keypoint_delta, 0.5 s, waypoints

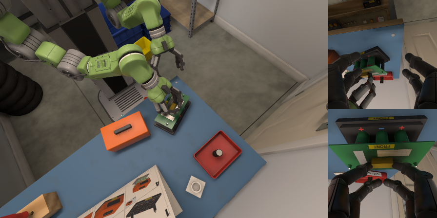R 5 574 228, 50 82 -28, 50 -1 87, 35, tips 18 -25 147, 18 26 147, -18 9 142, -18 -9 142. L -14 569 396, 25 83 -50, 89 1 46, 86, tips 18 51 147, 18 -51 147, -18 -51 147, -18 51 147. Base. Camera 675, -6 93 36, 100 7 0

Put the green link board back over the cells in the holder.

R501499499495502498500502506t500499500i500503500m500502500r500498500 L499500499504500503496500499t500500500i500499500m500500500r500500500 B500500500
